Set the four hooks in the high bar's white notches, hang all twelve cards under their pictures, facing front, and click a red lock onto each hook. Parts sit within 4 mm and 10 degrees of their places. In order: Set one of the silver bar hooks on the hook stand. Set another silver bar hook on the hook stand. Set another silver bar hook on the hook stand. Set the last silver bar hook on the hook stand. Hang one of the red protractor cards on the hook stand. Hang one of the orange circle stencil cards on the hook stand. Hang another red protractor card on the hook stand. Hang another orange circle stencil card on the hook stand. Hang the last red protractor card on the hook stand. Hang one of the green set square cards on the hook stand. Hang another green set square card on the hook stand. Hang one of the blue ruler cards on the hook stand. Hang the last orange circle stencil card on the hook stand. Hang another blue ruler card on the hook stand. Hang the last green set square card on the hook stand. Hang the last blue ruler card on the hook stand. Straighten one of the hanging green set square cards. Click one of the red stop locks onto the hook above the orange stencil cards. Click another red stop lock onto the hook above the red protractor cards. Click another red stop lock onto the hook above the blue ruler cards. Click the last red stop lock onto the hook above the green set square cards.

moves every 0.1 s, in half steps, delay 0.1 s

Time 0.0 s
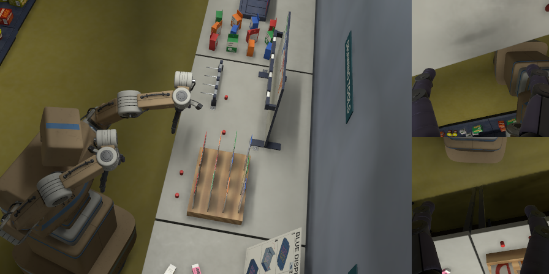C555 R436895483500600500542500591126t500426646i500574647e395854442 L499896553500600500458500409126t500575646i500426647e448853536

R496498499 L496498499
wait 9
R498496498 L498494500
R496490498e504496501 L496488499e504496501
R496482499e502488500 L496482499e504488501
R494474499e500480502 L494474499e502480502
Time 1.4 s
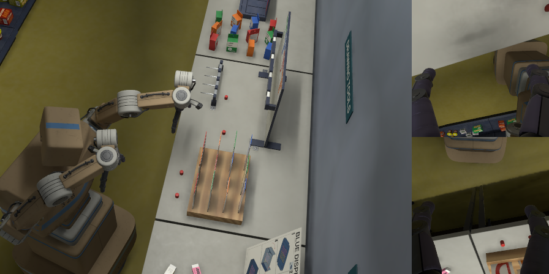C555 R436894483500600500542500591126t500426646i500574647e395854442 L499894554500600500458500409126t500575646i500426647e448853536

R496470499e502476502 L496468499e504476502
R496462499500500498500e502468502 L496460499e504468502
R496454499e501462504 L498452500500500498500e503462504
R496450499e502462502 L496448499e501460504
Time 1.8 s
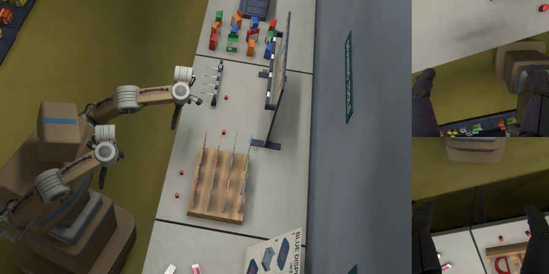C555 R435887483500600500542500591126t500426646i500574647e394848442 L499887554500600500458500409126t500575646i500426647e447847537

R498444498e504464502 L496444498e502462502
R498446498e504464502 L496446498e504462502
R496450499e502462502 L498450500e503462504
R496454499e501460504 L498452500e503460504
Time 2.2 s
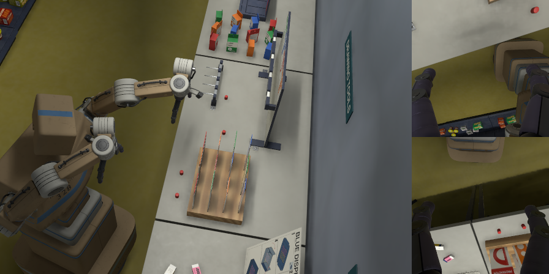C555 R436877483500600500542500591126t500426646i500574647e394840443 L499877553500600500458500409126t500575646i500426647e446838537

R496456499e501460504 L496454499e503462504
R496454499e499460504 L496454499e504462502
R494448499498500498500e498458504 L496452499e503462504
R492450501e497458506 L496454499e505462505
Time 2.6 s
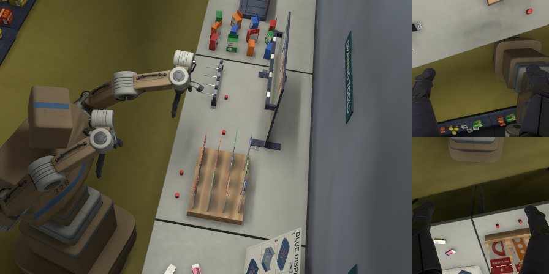C555 R435867483500600500542500591126t500426646i500574647e393831444 L499868554500600500458500409126t500575646i500426647e446830538

R490448501498500498500e495456505 L496452499e503462504
R490450501e496458503 L498456498e505464505
R490450501501500496500e496456503 L498456498e506464503
R492452503501500496500e496456503 L496456499e506462503
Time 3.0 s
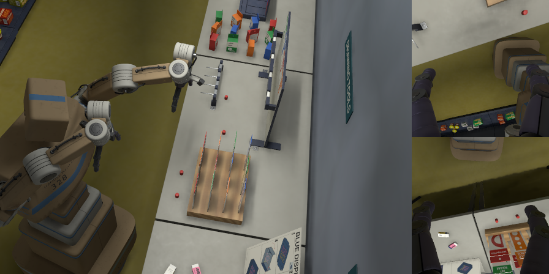C555 R434857483502600499542500591126t500426646i500574647e391821445 L499859554500600500458500409126t500575646i500426647e446821539

R490448503499500496500e495456505 L496454499e503462504
R490448501e495458505 L496452499e503462504
R492454501e498458504 L496458499e506464503
R492452501500500498500e498458504 L496456498e506462503
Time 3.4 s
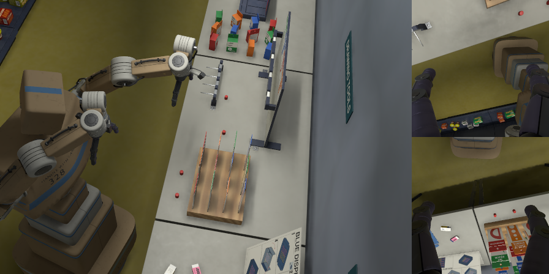C555 R433847484504600498542500591126t500426646i500574647e389812445 L499850554501600500458500409126t500575646i500426647e445813539

R492450501498500498500e498458504 L496456498e506462503
R492450501e498458504 L496454499e506462503
R492448501498500498500e498456504 L496452499e504460502
R492452501e498456502 L496454499500500500500e506460503
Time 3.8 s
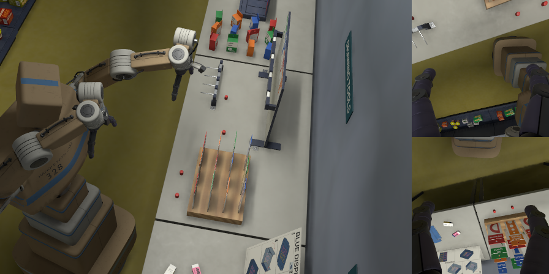C555 R432838484505600498542500591126t500426646i500574647e388802446 L499841554500600500458500409126t500575646i500426647e445804540

R492448499e498454502 L496452498e506460503
R492448499500500498500e500456502 L496452498e506460503
R492448501e500456502 L498450498e504460502
R492450501e499458504 L496452499e506460503
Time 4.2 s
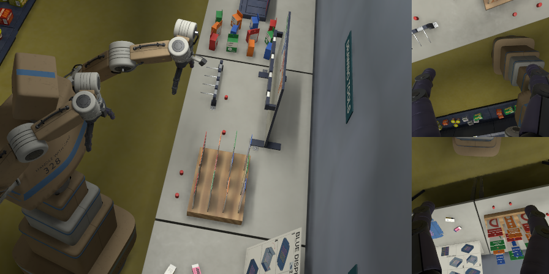C555 R431827485507600497542500591126t500426646i500574647e386792447 L499832553500600500458500409126t500575646i500426647e445795540

R492450501498500498500e499458504 L496452499e504460502
R494454499e500458502 L496456499e506462503
R494452499e500458502 L496454499e506462503
R494454499e500458500 L496456499e506462501
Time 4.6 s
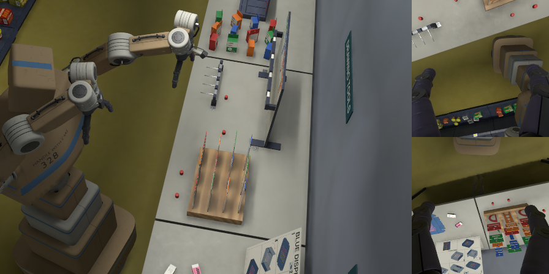C555 R431818485507600497542500591126t500426646i500574647e385783447 L499823554500600500458500409126t500575646i500426647e445786540

R492452499e502458500 L496454498e506462501
R494452499500500498500e502458502 L496454498e506460503
R494454499e502458502 L496456499e506462501
R494454499e502458502 L496456499e506462501
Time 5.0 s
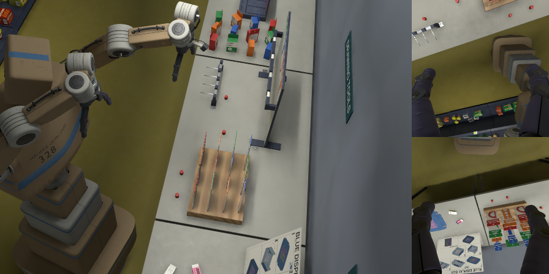C555 R430808485508600497542500591126t500426646i500574647e385774447 L499814553500600500458500409126t500575646i500426647e445777541

R494456499e502458502 L496456499e506462501
R494462499e502458502 L496462498500500500500e506462501
R494468499e500462502 L496468498e506464501
R494478499e502474502 L496478499e506478501
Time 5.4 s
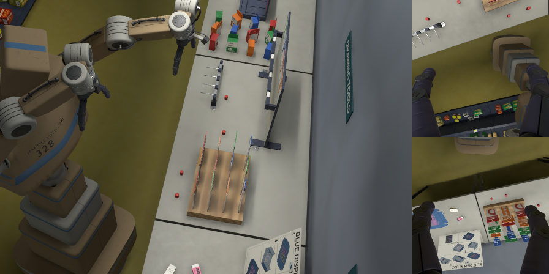C555 R430800485508600497542500591126t500426646i500574647e384764448 L499806553500600500458500409126t500575646i500426647e445769541

R496484499e504488502 L496484499e504488501
Re504498501
hold
hold
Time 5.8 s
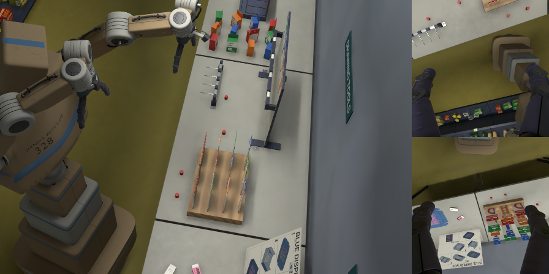C555 R430798486508600497542500591126t500426646i500574647e384760448 L499804553500600500458500409126t500575646i500426647e445765541

B500503498
B502511492
L496496501 B504523483
B507535475
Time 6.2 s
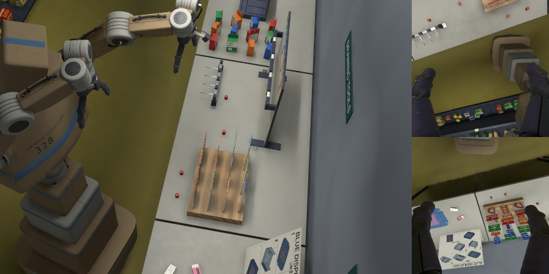C555 R430798486508600497543499590126t500426646i500574647e384760449 L501804553500600500457501410126t500575646i500426647e447765542

R503498506498500500500 B509546467
B511555460
B513562455
B514565453
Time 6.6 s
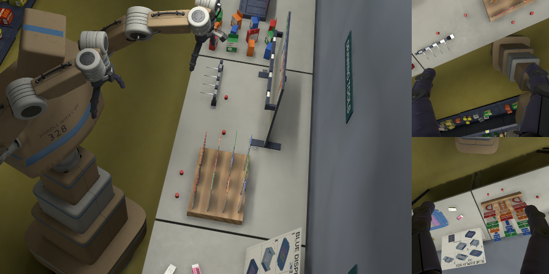C555 R442798497508600495552500585126t500426646i500574647e390760463 L518804556500600500448500415126t500575646i500426647e461765549

B514568451
B514566452
B513562455
B512557458
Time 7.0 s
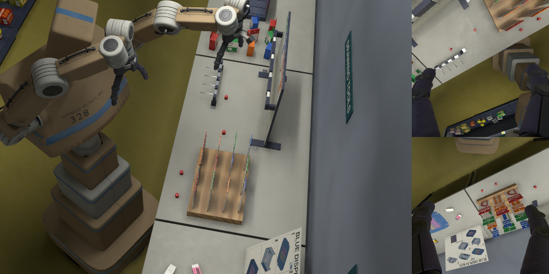C555 R458798509507600494563500578126t500426646i500574647e402760481 L542804557500600500437500423126t500575646i500426647e483765557

B509547466
B507538473
B504525482
B502514490
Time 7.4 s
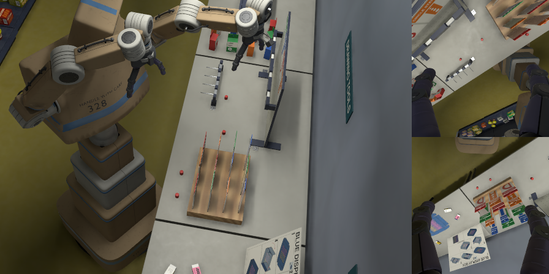C555 R469798515506600493570500571126t500426646i500574647e411760494 L557804556500600500430500429126t500575646i500426647e500765561

hold
hold
hold
hold
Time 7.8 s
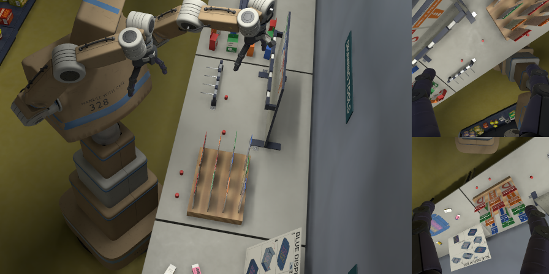C555 R469798515507600494571500571126t500426646i500574647e413760496 L558804555500600500429500429126t500575646i500426647e503765562

hold
hold
hold
hold
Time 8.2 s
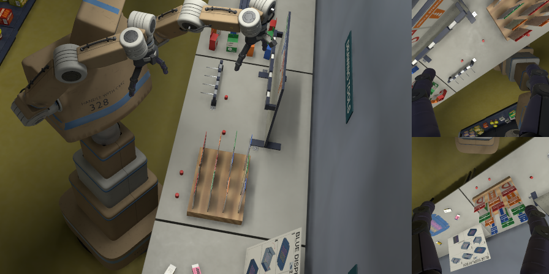C555 R470798516506600493571500571126t500426646i500574647e414760497 L559804556500600500429500429126t500575646i500426647e504765562

R494498499 L497502510504504501500t500492500i500509500
L503508525510510503500t500488500i500512500
L509518541517516506500t500489500i500511500
L509524556525522509500t500491500i500511500e518520488
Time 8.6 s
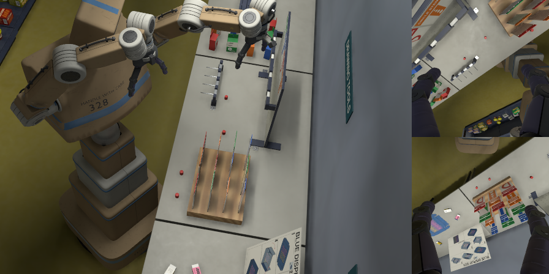C555 R470798516507600493571500571126t500426646i500574647e414760496 L560805559499600504426502433113t500565646i500436647e504765562

L510528562529526510500t500493500i500511500e518524484
L510528564529528510500i500511500e520526482
L510530562525530511500t500495500i500511500e521522491
L510532564523532513500t500494500i500511498
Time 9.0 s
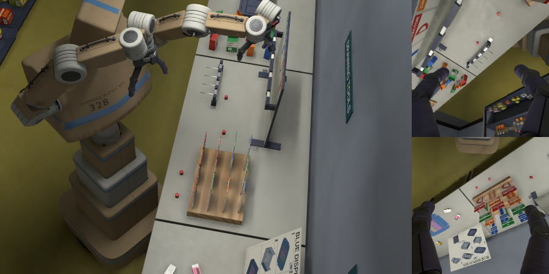C555 R470798516507600493571500571126t500426646i500574647e414760496 L562812572494597524415507448093t500557646i500448647e507769560

L510530562520532515500t500493500i500511494
L510528560518530516500t500492500i500512489
L511530558518532518500t500492499i500513486
L511530558516532520500t500492496i500511489
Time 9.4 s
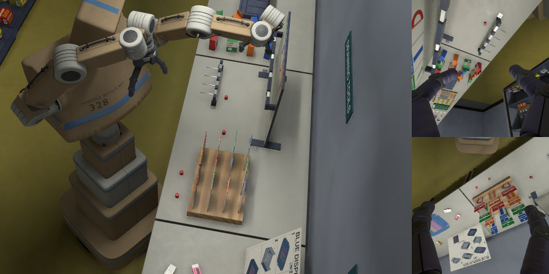C555 R470798516507600493571500571126t500426646i500574647e414760497 L565818585490592538405502469069t500549646i500463639e511771561

L511532558516532520500t500492493i500510494
L508532560516532520500t500492490i500510498e515504512
L509532558516534518500t500488487i500513499e510500513
L505532553514534518500t500489490i500511499e510500513
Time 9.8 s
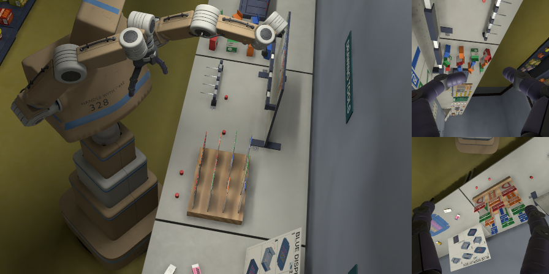C555 R470798516507600493571500571126t500426646i500574647e414760496 L568825597487585551401489492046t500538638i500475631e514772564

L504536547510532519500t500492494i500505500e510500515
L503540543505532521500t500494498i500503500e508496515
L501546540501534522500t500495500e506496515
L499546540501534522500t500495500i500502500e505500511
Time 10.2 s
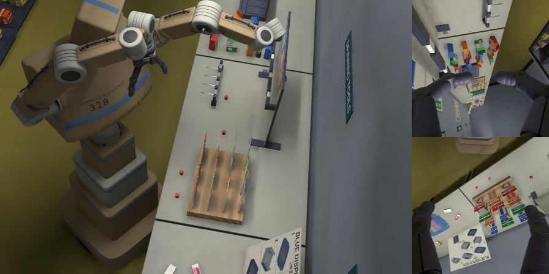C555 R470798516507600493571500571126t500426646i500574647e413760496 L570834607487580559404475514027t500527630i500483631e516771567

L497544538501534522500t500493500e506506503
L497542538499534522500e508508499
L499544538499534522500t500495500e511514493
L499544538499534522500t500496500e513520490
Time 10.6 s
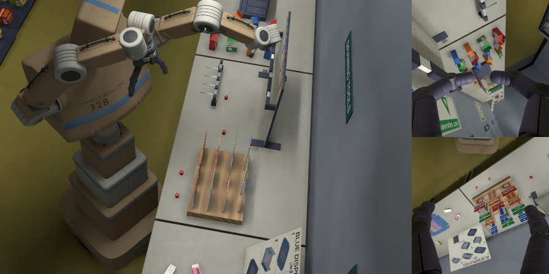C555 R470798516507600493571500571126t500426646i500574647e413760496 L570844615489578562416459536019t500520630i500485631e517771568

L496546534497534522500t500500499i500503499e513520490
L490550529495534522500t500494496i500511494e511520489
L481554522491534519500t500498499i500504498e509516493
L474558517488532519500t500499501i500497501e510510501
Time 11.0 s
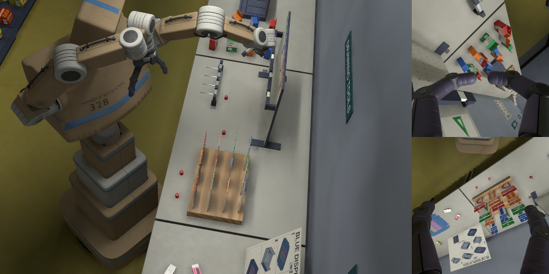C555 R470798516507600493571500571126t500426646i500574647e413760496 L570855622491577563434448555009t500516628i500490628e519774566

L470560514485532520500
L470560512483532520500
L470562512483532520500
L470562510483532520500
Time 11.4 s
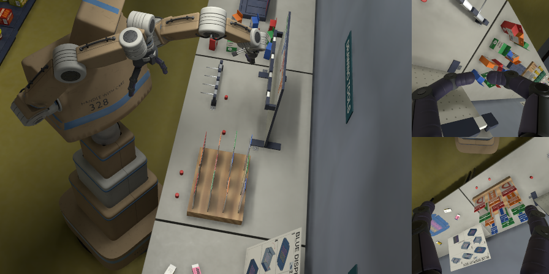C555 R470798516507600493571500571126t500426646i500574647e413760496 L565868625493583556457447573015t500516630i500485630e521776567

L469562508484532518500
L464560501480530516500
L455560492476528513500
L448556483472528511500
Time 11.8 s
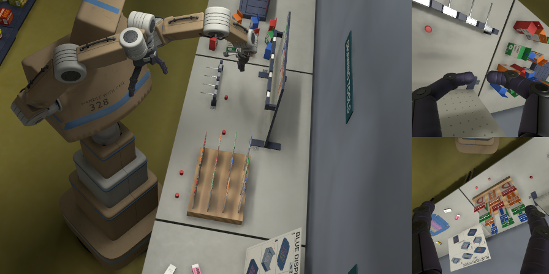C555 R470798516507600493571500571126t500426646i500574647e414760496 L558882625494588546481453586015t500516630i500485630e525778571

L443554476471526508500e513496538
L439554474469526506500
L439554470467524506500
L442552468467522504500
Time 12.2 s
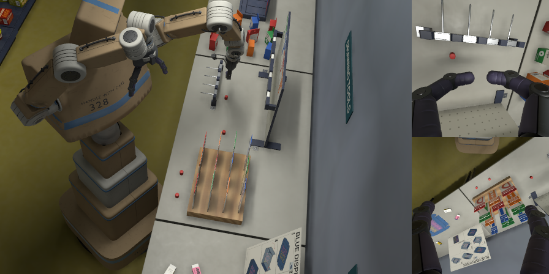C555 R470798516507600493571500571126t500426646i500574647e413760496 L547894620495596528501472596015t500516630i500485630e527778578

L442544464468520500500
L443536458466518496500
L454522464472512494500
L467512472480506495500
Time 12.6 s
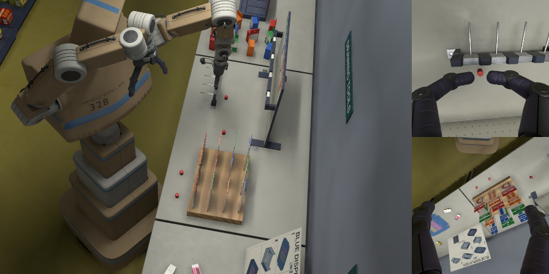C555 R470798516507600493571500571126t500426646i500574647e414760496 L536904612498600506514494599015t500516630i500485630e531780587

L484504486490502497500
hold
hold
hold
hold
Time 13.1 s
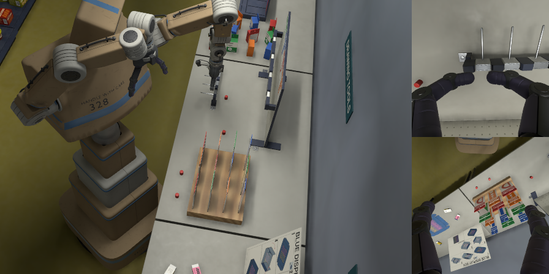C555 R470798516507600493571500571126t500426646i500574647e414760496 L534905609500600500516500599015t500516630i500485630e532781592

hold
L494496501
L494494501
hold
L496496499
hold
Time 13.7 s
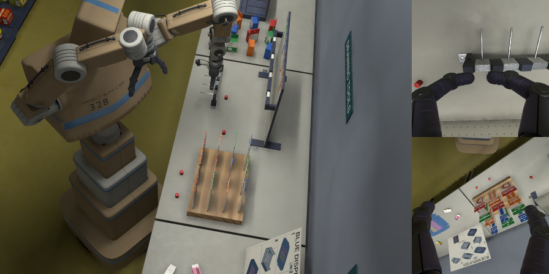C555 R470798516507600493571500571126t500426646i500574647e414760496 L533905609500600500516500599015t500516630i500485630e532781592

hold
L494512501
L489530505e518532514
L487548506e528550520
L487558506e532562518
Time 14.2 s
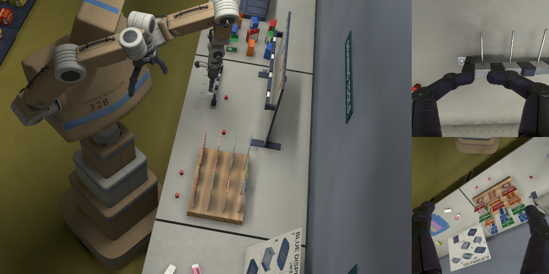C555 R470798516507600493571500571126t500426646i500574647e414760496 L532909610500600500516500599015t500516630i500485630e534784593

L492556503
L496546501
L498530500
L496520499
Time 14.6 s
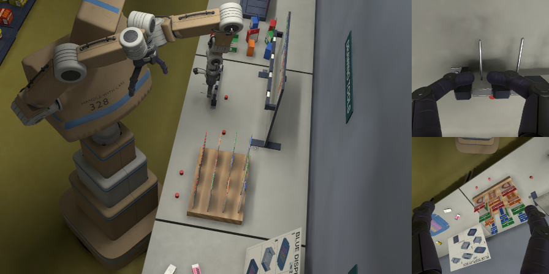C555 R470798516507600493571500571126t500426646i500574647e414760496 L531920610500600500516500599015t500516630i500485630e539795596

L496510499
hold
hold
Lt500495500i500505500
hold
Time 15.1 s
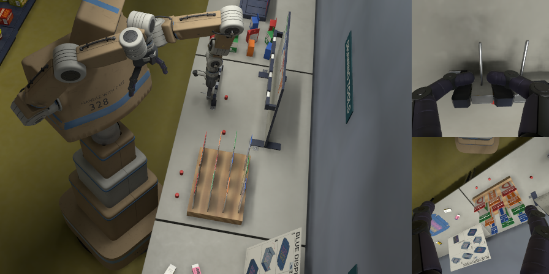C555 R470798516507600493571500571126t500426646i500574647e413760496 L531923610500600500516500599015t500516630i500485630e540799596

Lt500495500
Lt500496500i500505500
Li500505500
Lt500497500i500505500
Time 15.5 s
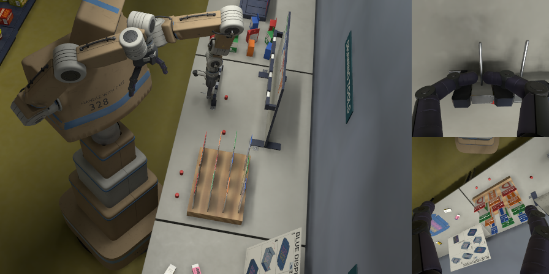C555 R470798516507600493571500571126t500426646i500574647e413760496 L531923610500600500516500599005t500511630i500490630e540799596

Lt500496500i500505500
Lt500496500
Lt500500499i500502499
Lt500498497i500505496
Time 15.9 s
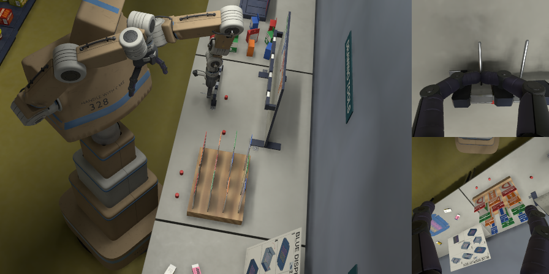C555 R470798516507600493571500571126t500426646i500574647e414760496 L531922610500600500516500599000t500508631i500494631e540798596

Lt500497497i500507496
Lt500496498
Li500507497
L498494500t500496498i500507496
L498486500t500495498i500508496
L498476500t500495497i500508495
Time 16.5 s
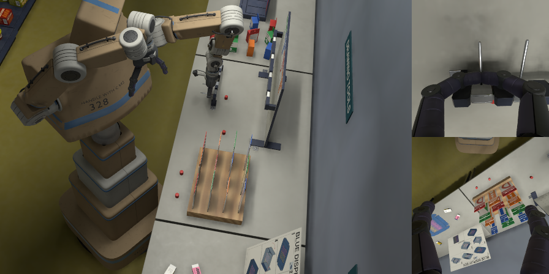C555 R470798516507600493571500571126t500426646i500574647e414760496 L531922610500600500516500599000t500508629i500496630e540798596

L496458499t500494497i500509495
L496440498t500494496i500510494
L501426494t500493496i500511493
L508416487e456418480
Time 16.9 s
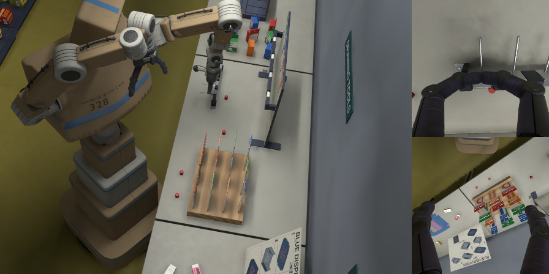C555 R470798516507600493571500571126t500426646i500574647e413760496 L531913610500600500516500599000t500507630i500496630e538791595

L517410474t500492495i500512492e444416468
L525406461t500494496i500510494e435418457
L535404448t500498499i500504498e428424450
L540406439t500500499i500501499e429442440
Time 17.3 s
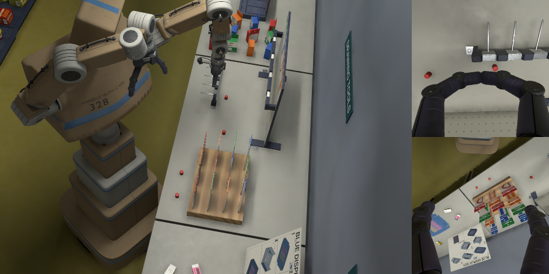C555 R470798516506600493571500571126t500426646i500574647e414760496 L536895604501600500516500599000t500507629i500496630e526773589

L545412431t500500499e436466421
L548420428t500500499e446484422
L552424424e456496432
L552428424e467498455
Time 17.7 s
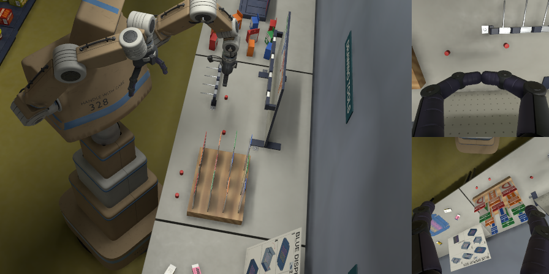C555 R470798515507600493571500571126t500426646i500574647e414760496 L546878590500600501516499599000t500508629i500495630e512764574

L552428422e476502467
L550430424e489508474
L550432428e498510484
L545436433e508506499
